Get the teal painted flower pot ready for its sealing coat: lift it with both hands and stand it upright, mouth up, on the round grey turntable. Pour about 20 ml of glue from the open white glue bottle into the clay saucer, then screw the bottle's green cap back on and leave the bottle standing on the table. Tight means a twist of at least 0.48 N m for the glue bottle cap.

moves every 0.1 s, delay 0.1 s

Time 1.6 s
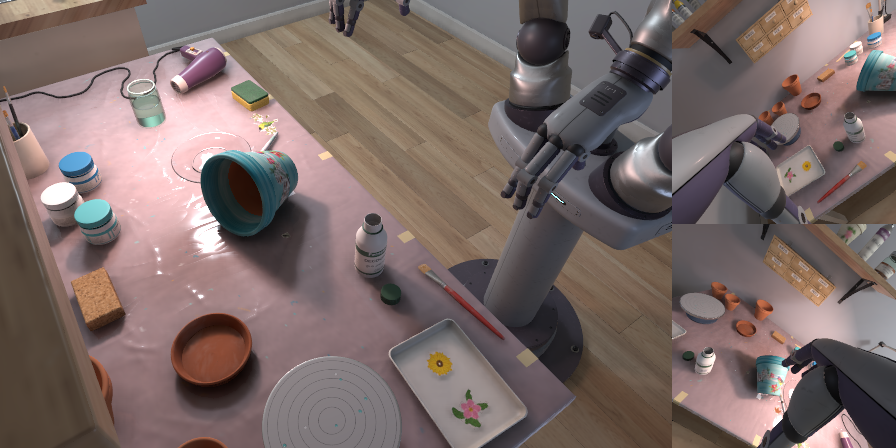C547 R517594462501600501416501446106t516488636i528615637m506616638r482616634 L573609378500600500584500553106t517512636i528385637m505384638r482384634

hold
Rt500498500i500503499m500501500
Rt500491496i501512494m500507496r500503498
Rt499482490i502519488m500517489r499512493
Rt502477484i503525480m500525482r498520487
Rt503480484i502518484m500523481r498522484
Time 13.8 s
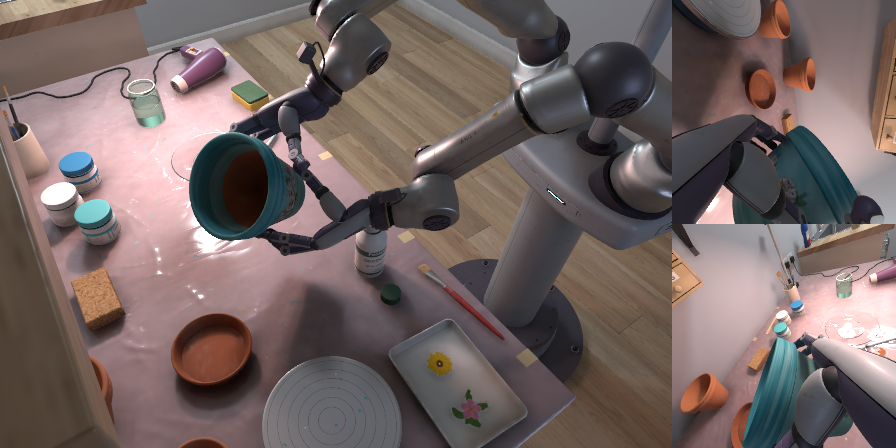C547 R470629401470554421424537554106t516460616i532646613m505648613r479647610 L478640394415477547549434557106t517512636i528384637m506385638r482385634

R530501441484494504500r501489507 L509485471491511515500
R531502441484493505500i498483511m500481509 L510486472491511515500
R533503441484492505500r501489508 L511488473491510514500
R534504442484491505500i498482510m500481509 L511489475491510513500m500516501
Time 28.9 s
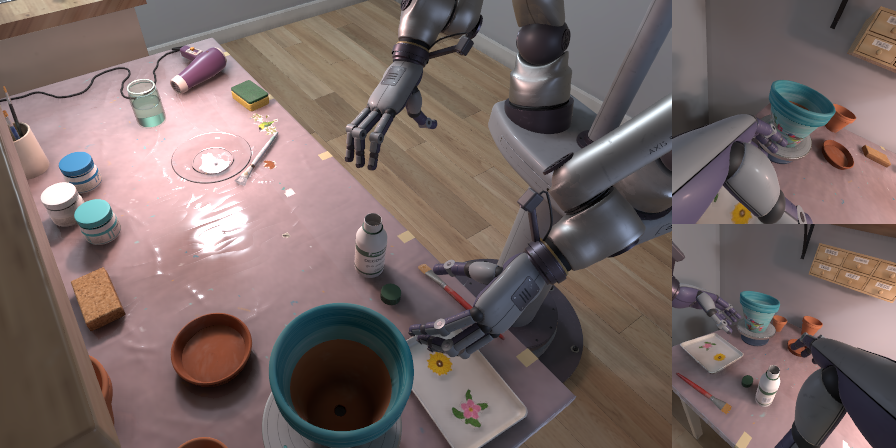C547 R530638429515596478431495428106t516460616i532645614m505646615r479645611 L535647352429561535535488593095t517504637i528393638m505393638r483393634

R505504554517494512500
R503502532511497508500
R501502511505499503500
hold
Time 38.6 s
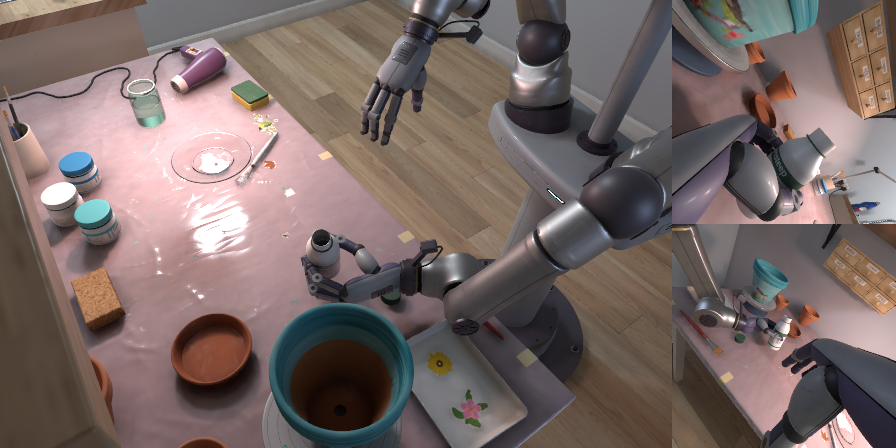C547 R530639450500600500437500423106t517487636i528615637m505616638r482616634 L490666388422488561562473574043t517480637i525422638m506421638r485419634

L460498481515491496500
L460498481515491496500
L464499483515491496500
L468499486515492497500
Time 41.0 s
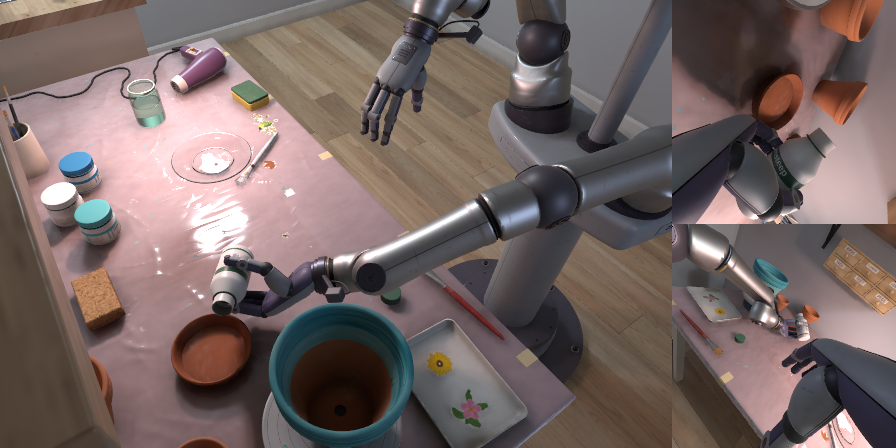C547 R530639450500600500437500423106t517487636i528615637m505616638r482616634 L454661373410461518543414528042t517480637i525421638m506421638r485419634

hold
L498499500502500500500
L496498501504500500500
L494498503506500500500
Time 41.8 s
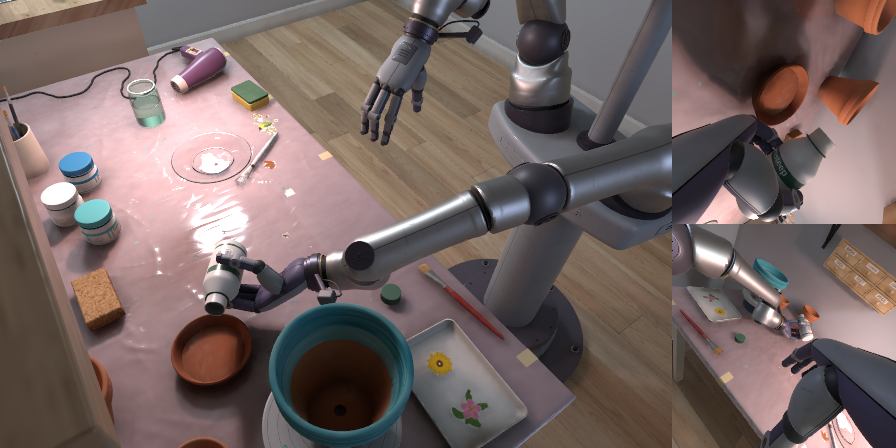C547 R530639450500600500437500423106t517487636i528615637m506616638r482616634 L451660374410459514543411518042t517480637i525421638m505421638r485419634

L493495502509499499500
L495496501509499500500
L497496501509500500500
L499497501507500500500
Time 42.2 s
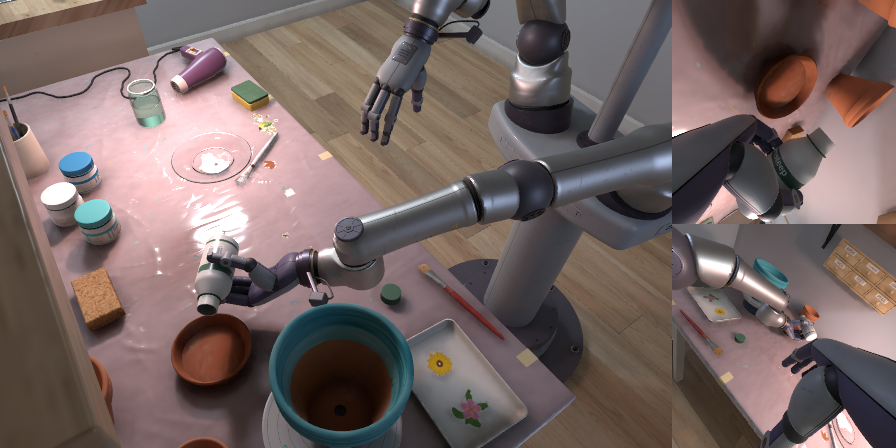C547 R530639450500600500437500423106t517487636i528615637m506616638r482616634 L448658374410458508543410506042t517480637i525421638m506421638r486419634

L500498500505500500500
L500499499
hold
hold
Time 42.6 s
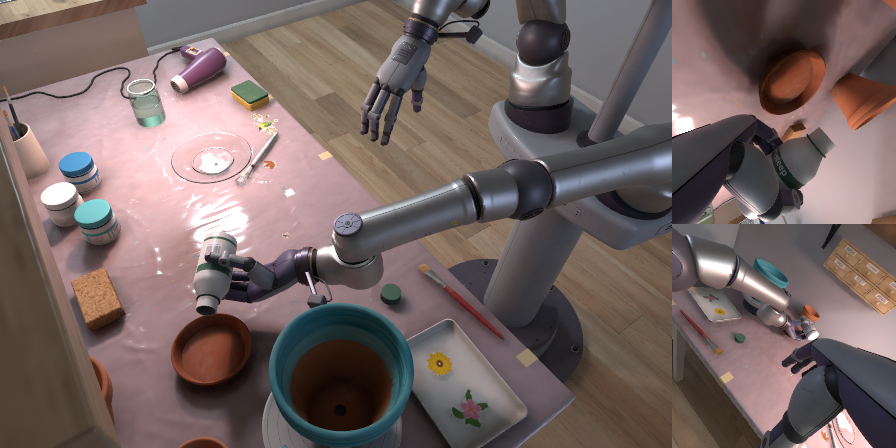C547 R530639450500600500437500423106t517487636i528615637m505616638r482616634 L447658374410457505543410499042t517480637i525421638m506421638r486419634

hold
hold
hold
hold
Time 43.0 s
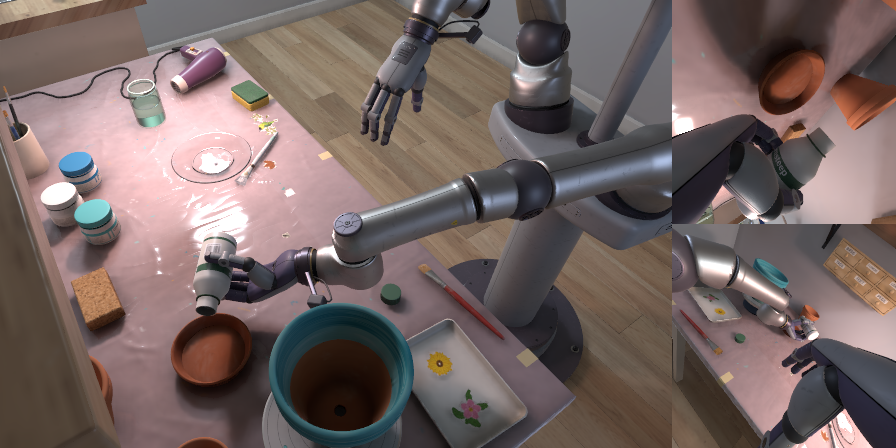C547 R530639450500600500437500423106t517487636i528615637m506616638r482616634 L447658374410457505543410499042t517480637i525421638m505421638r486419634

hold
hold
hold
hold
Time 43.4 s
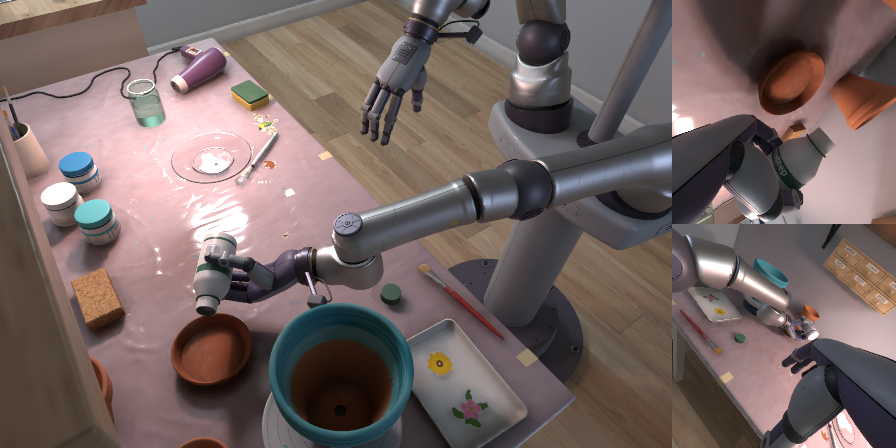C547 R530639450500600500437500423106t517487636i528615637m506616638r482616634 L447658374410457505543410499042t517480637i525421638m506421638r486419634

hold
L500499500502500500500
L500498499504500500500
L500498499504500500500
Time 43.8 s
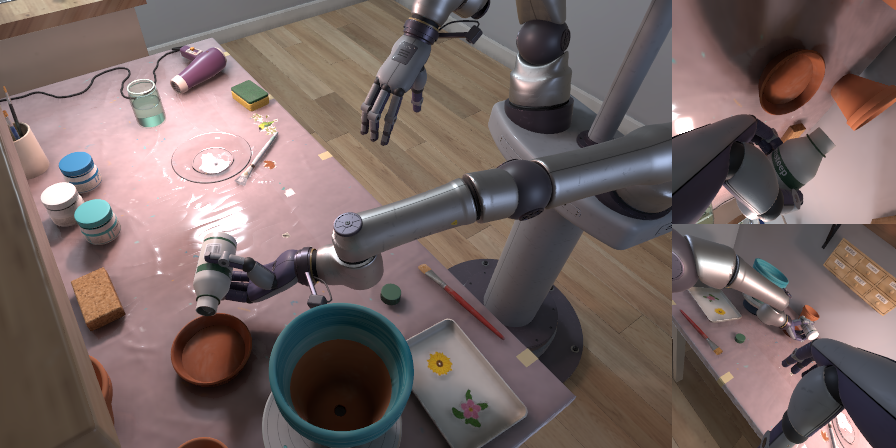C547 R530639450500600500437500423106t517487636i528615637m506616638r482616634 L447657374410457505543410498042t517480637i525421638m506421638r486419634

L500498500503500500500
L500499500502500500500
L500499500
hold
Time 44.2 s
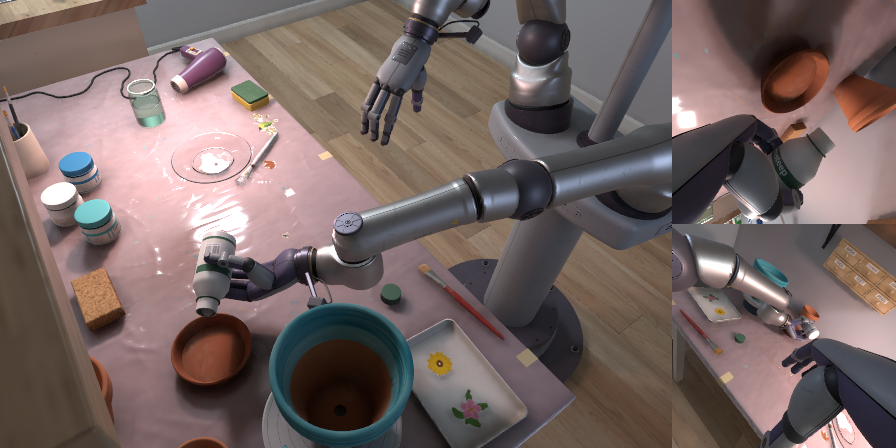C547 R530639450500600500437500423106t517487636i528615637m506616638r482616634 L447657374410457503543410494042t517480637i525421638m505421638r486419634

hold
hold
hold
hold
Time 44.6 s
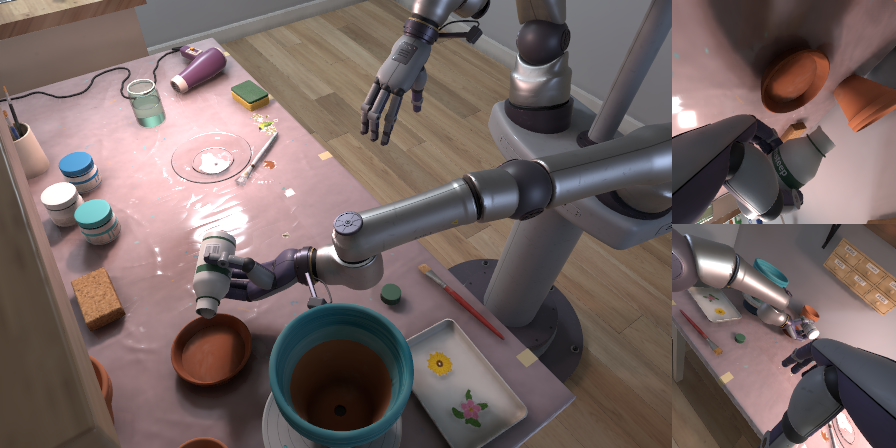C547 R530639450500600500437500423106t517487636i528615637m505616638r482616634 L447657374410457503543410494042t517480637i525421638m506421638r486419634

hold
hold
hold
hold
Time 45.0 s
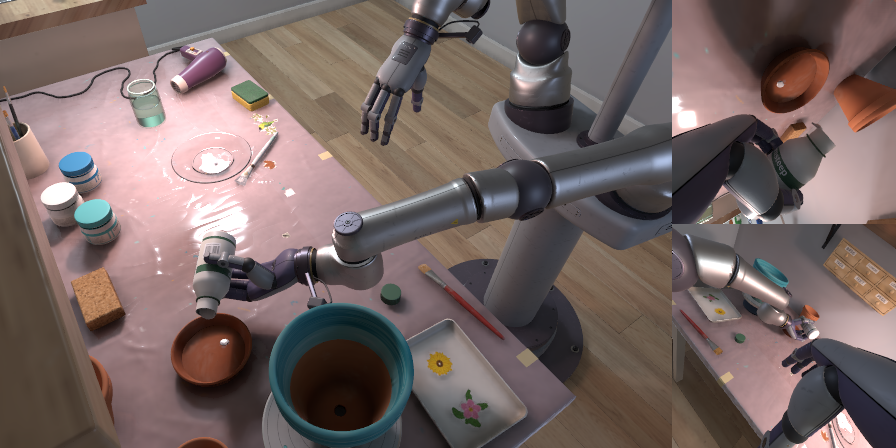C547 R530639450500600500437500423106t517487636i528615637m506616638r482616634 L447657374410457502543410494042t517480637i525421638m505421638r486419634

L500499500502500500500
L500498500504500500500
L500497499504500500500
L500497499504500500500
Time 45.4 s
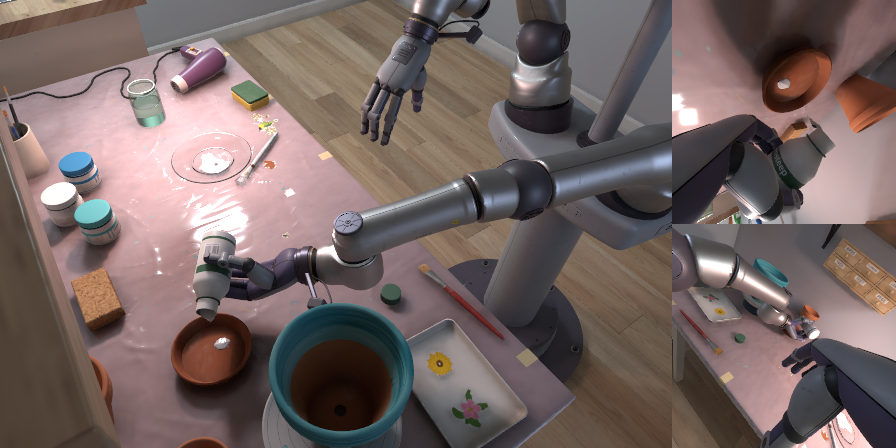C547 R530639450500600500437500423106t517487636i528615637m506616638r482616634 L447657374410457501543410491042t517480637i525421638m505421638r486419634

hold
hold
hold
hold
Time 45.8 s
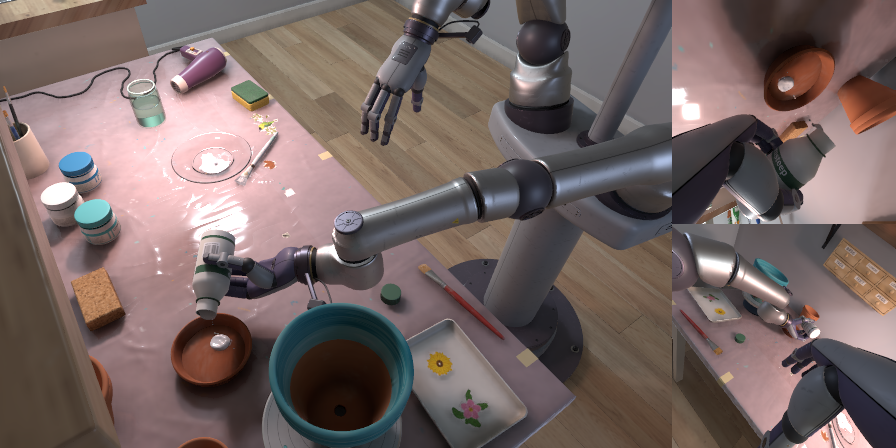C547 R530639450500600500437500423106t517487636i528615637m506616638r482616634 L447656373410457500543410488042t518480637i525421638m505421638r486419634

hold
hold
hold
hold
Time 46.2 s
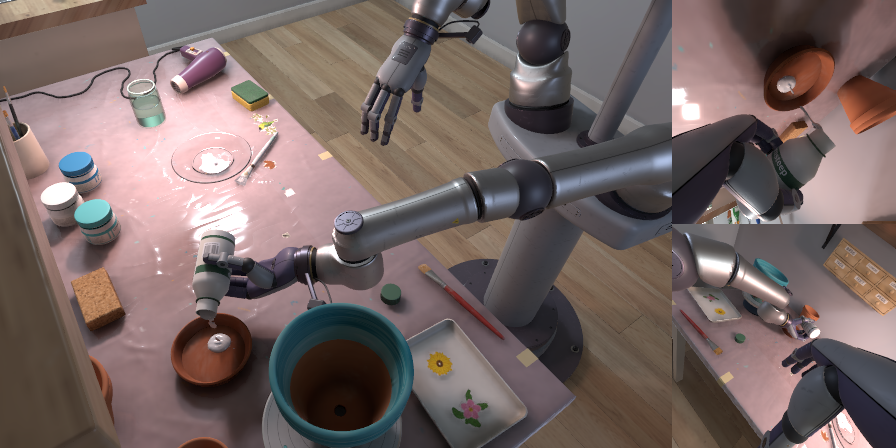C547 R530639450500600500437500423106t517487636i528615637m505616638r482616634 L447656373410457500543410488042t518480637i525421638m505421638r486419634

hold
hold
hold
hold
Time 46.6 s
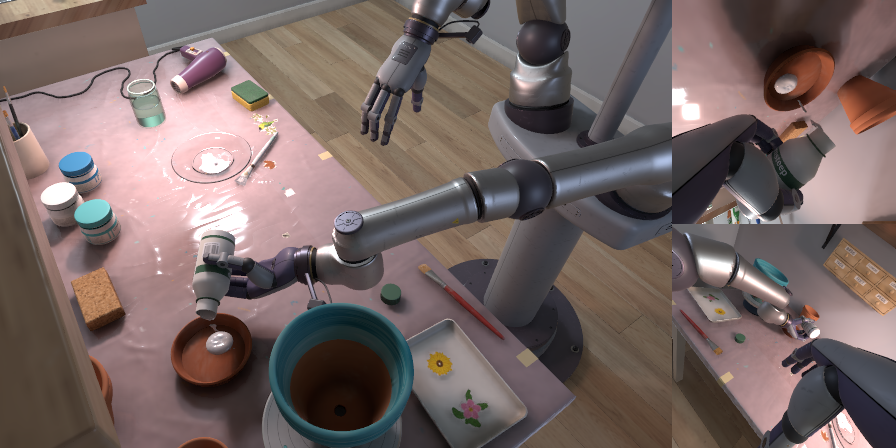C547 R530639450500600500437500423106t517487636i528615637m505616638r482616634 L447656373410457500543410488042t518480637i525421638m505421638r486419634

hold
hold
hold
hold
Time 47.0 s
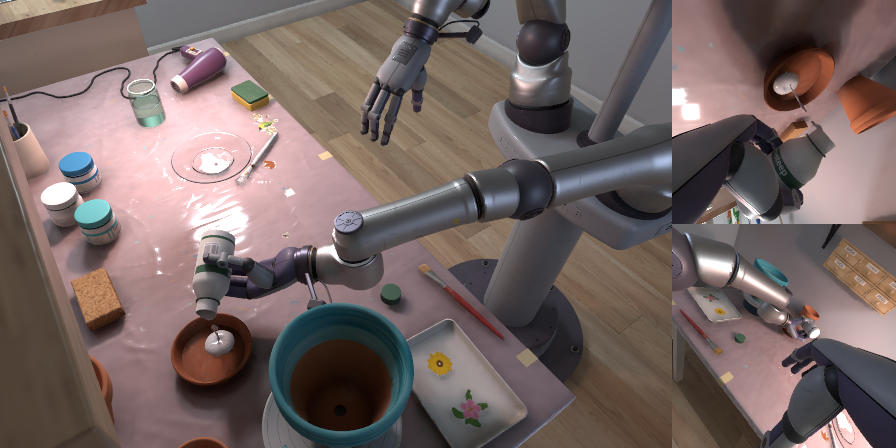C547 R530639450500600500437500423106t517487636i528615637m506616638r482616634 L447656373410457500543410488042t518480637i525421638m505421638r486419634

hold
hold
hold
hold
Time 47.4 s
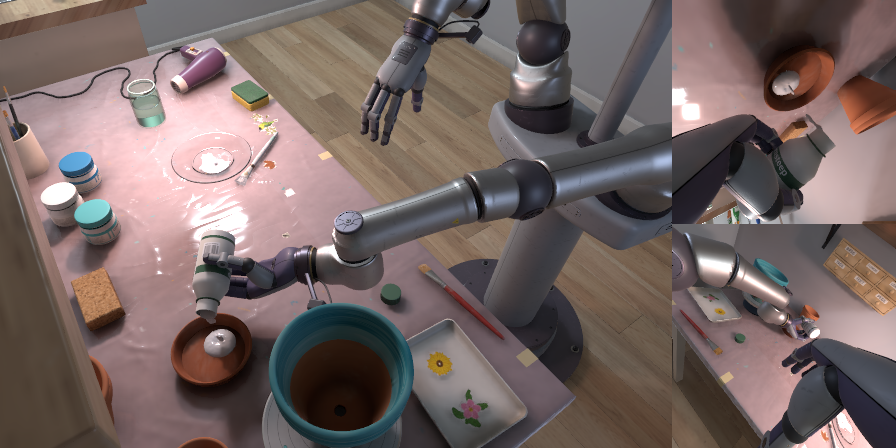C547 R530639450500600500437500423106t517487636i528615637m505616638r482616634 L447656373410457500543410488042t518480637i525421638m505421638r486419634

hold
hold
hold
L500501500497500500500
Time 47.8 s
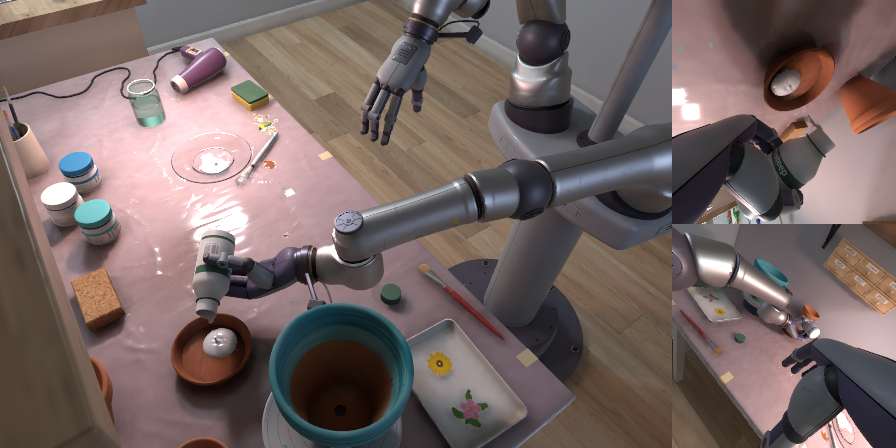C547 R530639450500600500437500423106t517487636i528615637m506616638r482616634 L447656373410457500543410488042t518480637i525421638m506421638r486419634

L500503501494500500500
L501505501490500500500
L502506501485500500500
L506507499483500500500
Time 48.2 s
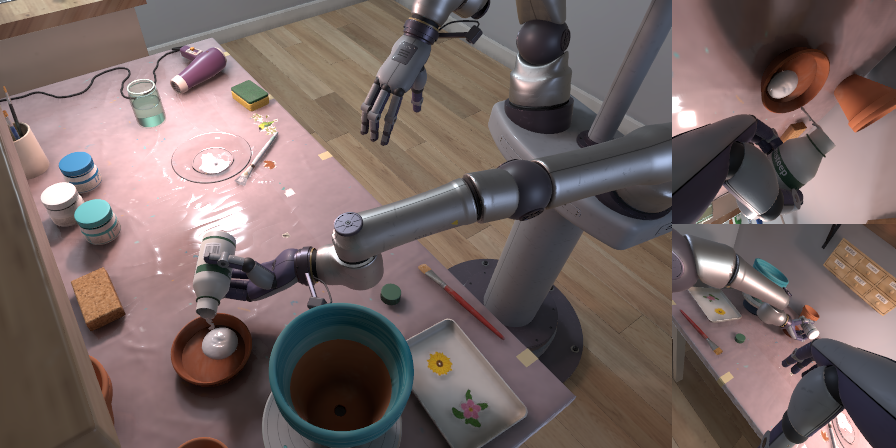C547 R530639450500600500437500423106t517487636i528615637m505616638r482616634 L447657374410457504543410496042t518480637i525421638m505421638r486419634

L510507498482500500500
L513506497482500500500
L515505498482501500500
L514504498481501500500
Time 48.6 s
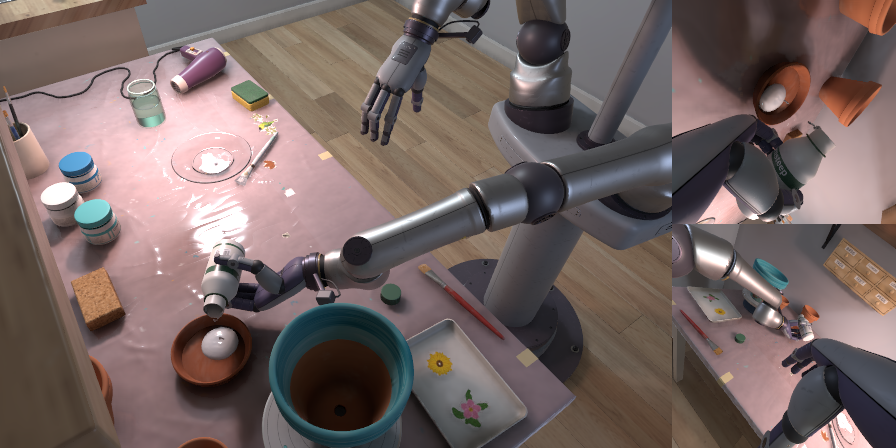C547 R530639450500600500437500423106t517487636i528615637m505616638r482616634 L451661374410460514543412520042t518480637i525421638m505421638r486419634

L513503499481501500500
L511503500481500500500
L509502499481500501500
L508502500481501501500
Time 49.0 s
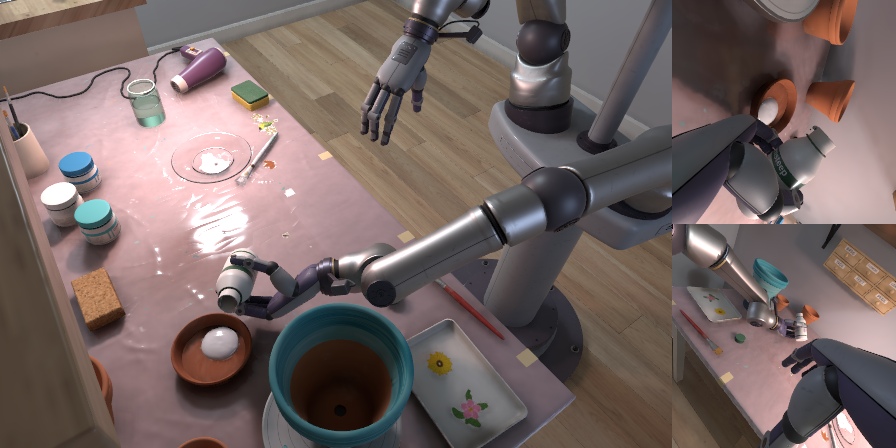C547 R530639450500600500437500423106t517487636i528615637m506616638r482616634 L457662373409466525542420543042t517480637i525421638m506421638r486419634

L508501500481501501500
L511501504481501501500
L515501507482502501500
L522501515484504501500
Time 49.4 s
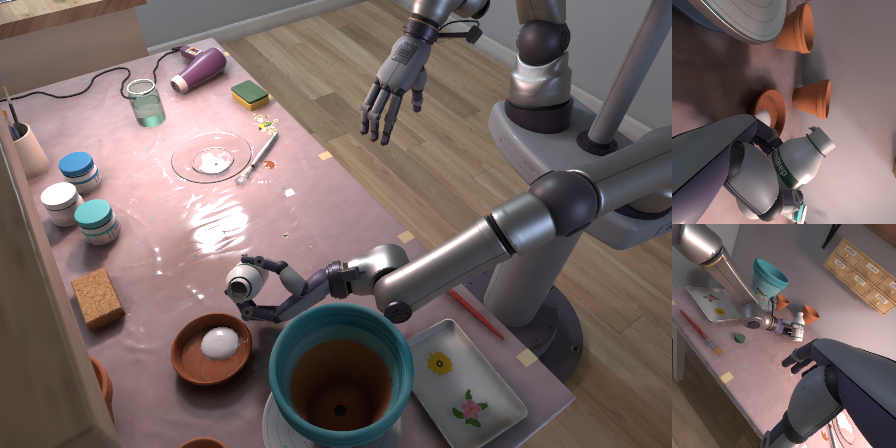C547 R530639450500600500437500423106t517487636i528615637m505616638r482616634 L461664374410473534543436563042t517480637i525421638m506421638r486419634

L529500523485506502500
L534501530486507503500
L536501532487508504500
L538501534486508503500
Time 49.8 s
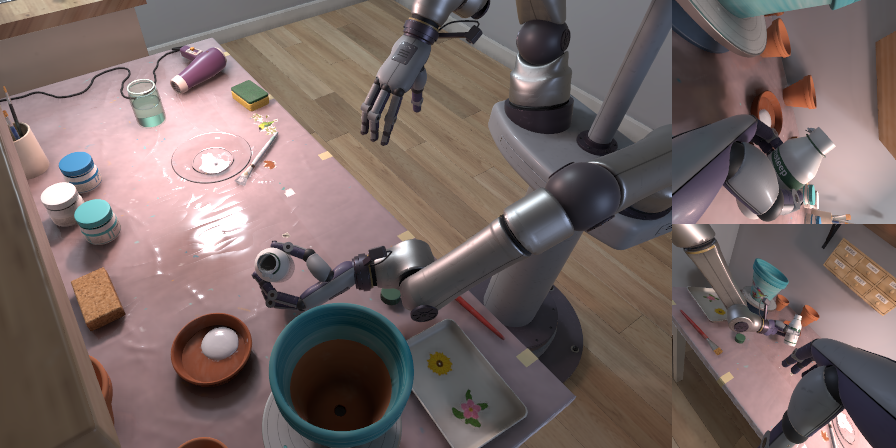C547 R530639450500600500437500423106t517487636i528615637m506616638r482616634 L473665384413480545549453573042t517480637i525421638m505421638r486419634

L538501534486508503500
L537501534487509503500
L537502534487509503500
L537501534487509504500
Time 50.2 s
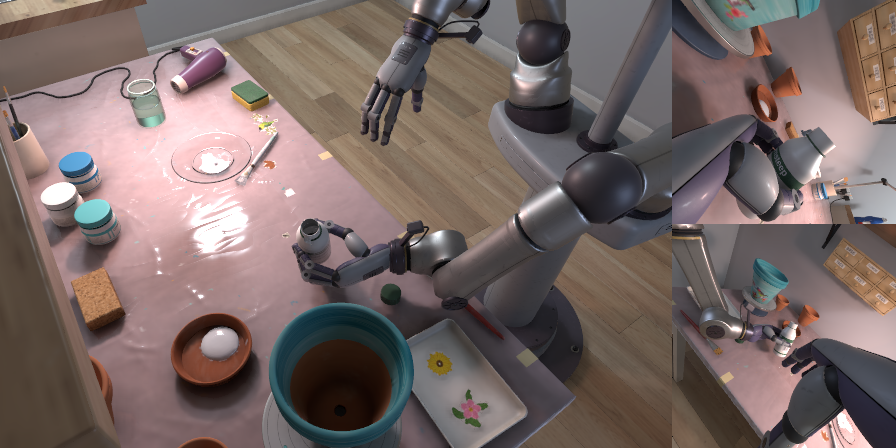C547 R530639450500600500437500423106t517487636i528615637m506616638r482616634 L489666399419488558559470575042t517480637i525421638m505421638r486419634

L537501534487509503500
L538501535487509503500
L536502534488508503500
L531506529490507503500
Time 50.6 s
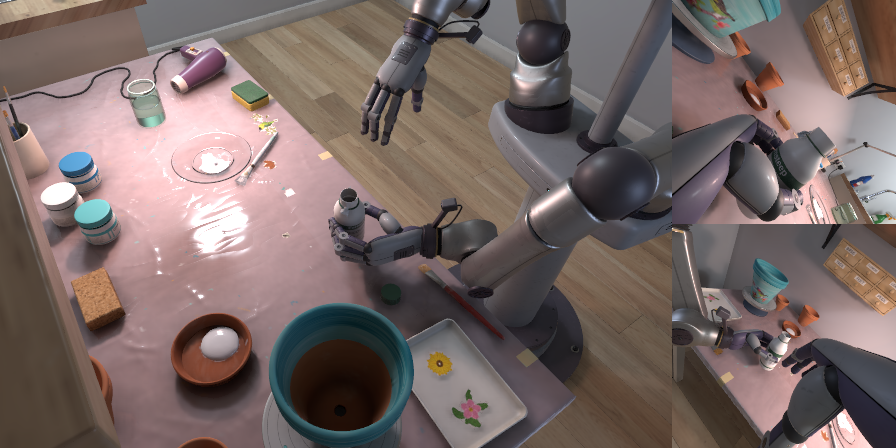C547 R530639450500600500437500423106t517487636i528615637m505616638r482616634 L506667414427498568568488572042t517480637i525421638m505421638r486419634

L524511523492506502500
L514515514495504501500
L506516507498503501500
L502513502
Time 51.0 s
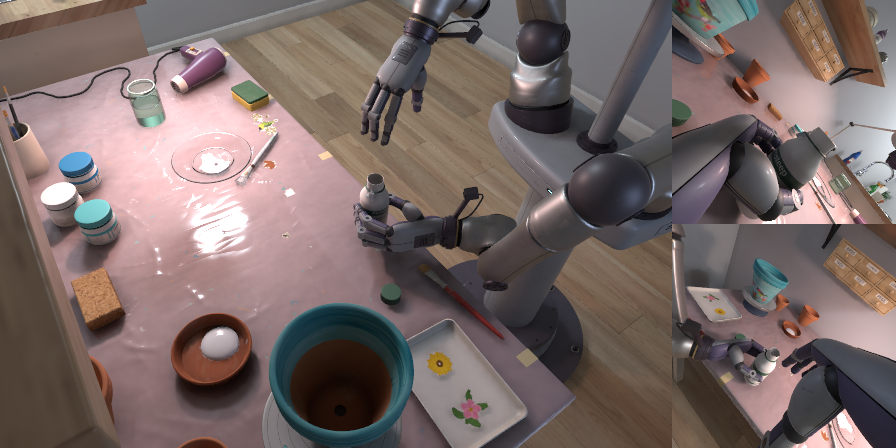C547 R530639450500600500437500423106t517487636i528615637m505616638r482616634 L517671424432505573573498568042t517480637i525421638m505421638r486419634

L501507500
L500502500
hold
hold
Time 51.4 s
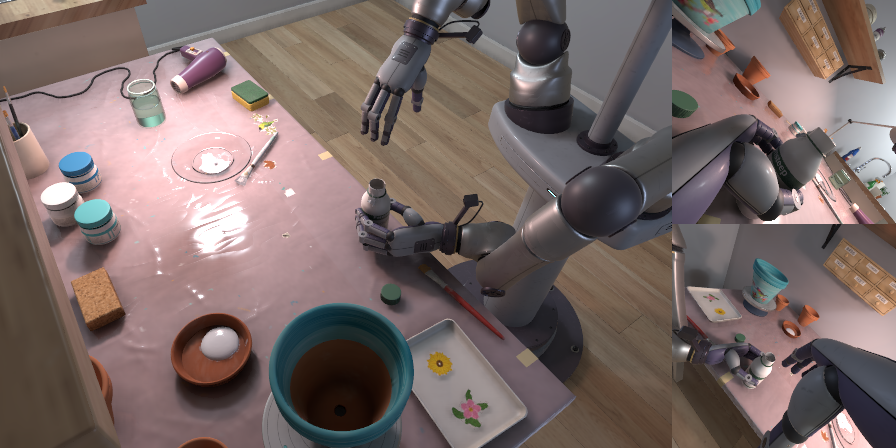C547 R530639450500600500437500423106t517487636i528615637m505616638r482616634 L517675424433505574574499567042t518480637i525421638m506421638r486419634

hold
hold
hold
hold
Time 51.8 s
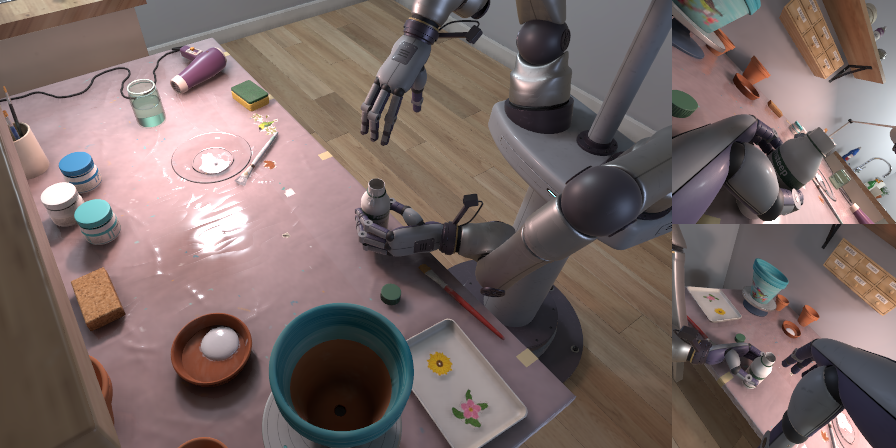C547 R530639450500600500437500423106t517487636i528615637m506616638r482616634 L517675424433505574574499567042t518480637i525421638m506421638r486419634

hold
hold
hold
hold
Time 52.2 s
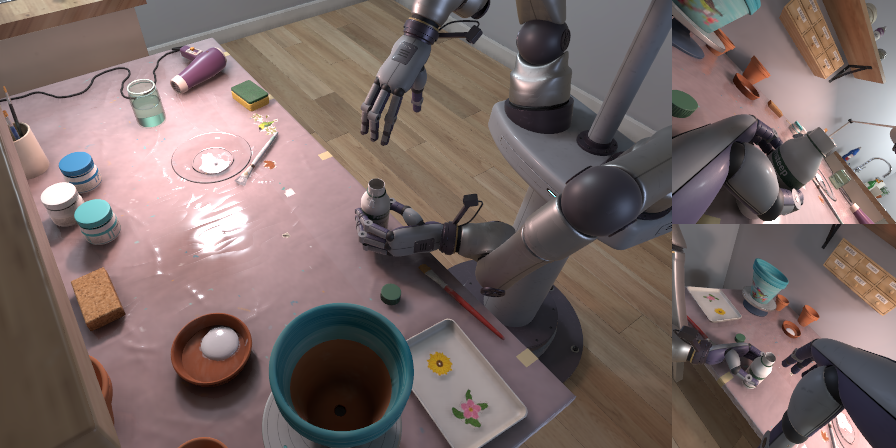C547 R530639450500600500437500423106t517487636i528615637m505616638r482616634 L517675424433505574574499567042t518480637i525421638m505421638r486419634

hold
hold
hold
hold
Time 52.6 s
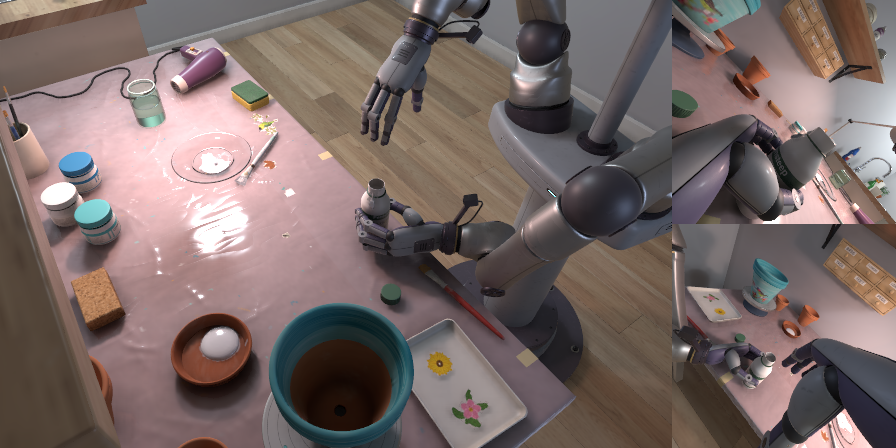C547 R530639450500600500437500423106t517487636i528615637m506616638r482616634 L517675424433505574574499567042t518480637i525421638m505421638r486419634

hold
hold
hold
hold
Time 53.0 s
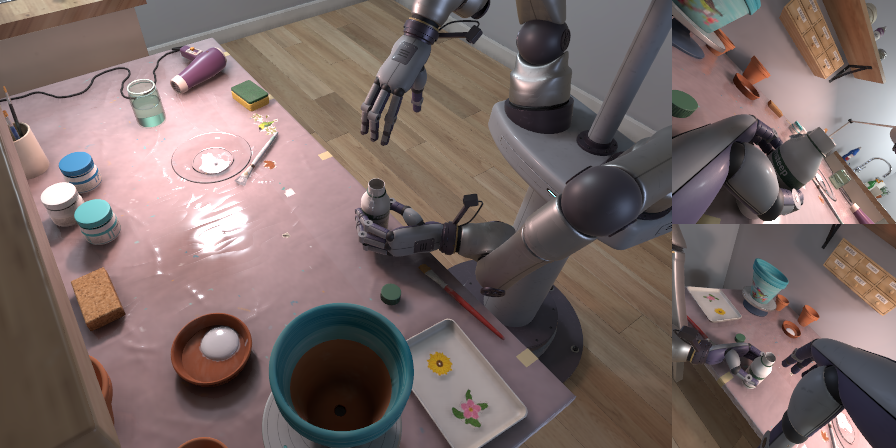C547 R530639450500600500437500423106t517487636i528615637m506616638r482616634 L517675424433505574574499567042t518480637i525421638m505421638r486419634

R499501494t500506501i499491501m500495500r501494500
R498502487501501501500t500511501i499486501m500489500r501489500
R497504478502502501500t500511501i499486501m500488500r501488500
R495506469503502502500t500512500i499489500m500488500r501488500
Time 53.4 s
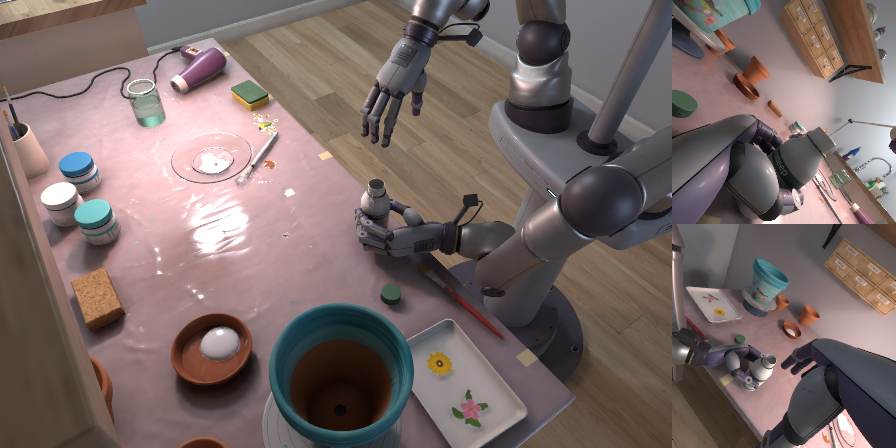C547 R530640447499600501436500423100t517493637i528607638m506611638r483611634 L517675424433505574574499567042t518480637i525421638m505421637r486419634

R495509459503502502500t500512500i499489500m500488500r501488500
R495512454502501502500t500512500m500488500r501488500
R496514453501500502500i500496500m500497500r501493500
R497515452499499502500t500501500m500499500r500499500
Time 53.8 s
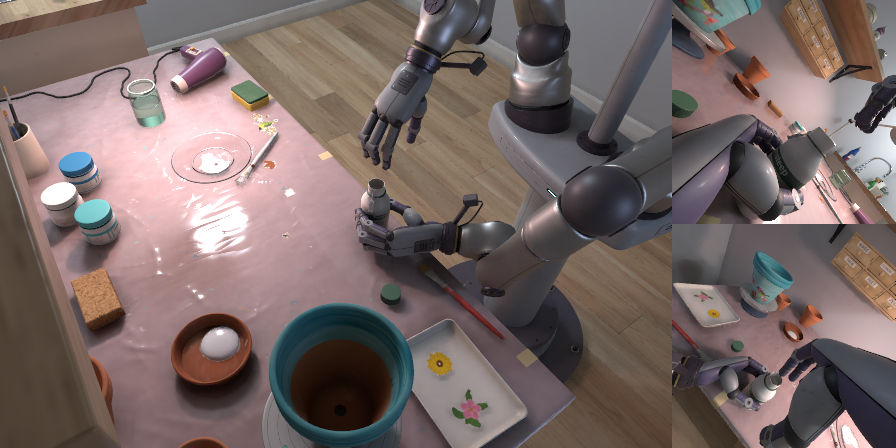C547 R528644431497600505434502425070t517507637i526593638m506596638r484596634 L517675424433505574574499567042t518480637i525421638m505421637r486419634

R497516452496497501500t500502500i500498500m500498500r500498500
R496516453494497500500t500513499i499492499m500493499
R496516453494497499500t500501500i500499500m500498500
R496516454494497499500t500506500i500497500m500497500
